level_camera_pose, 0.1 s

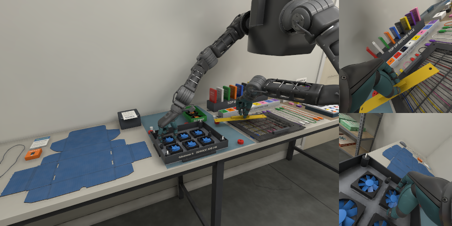R -38 467 799, 0 100 1, -94 0 -34, 36, tips 15 12 125, 15 82 126, 7 45 62, -11 43 56. L 378 427 936, 0 100 3, 12 3 -99, 7, tips 14 -35 124, 23 -57 125, 6 -58 125, -10 -43 56. Base. Camera 1292, -2 38 92, 100 6 0
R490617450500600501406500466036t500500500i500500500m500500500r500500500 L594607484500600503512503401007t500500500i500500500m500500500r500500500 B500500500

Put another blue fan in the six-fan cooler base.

R491617450500600501406500466021t501517498i502483498 L594607484499600503512503401000t502486496i499509497m500506497
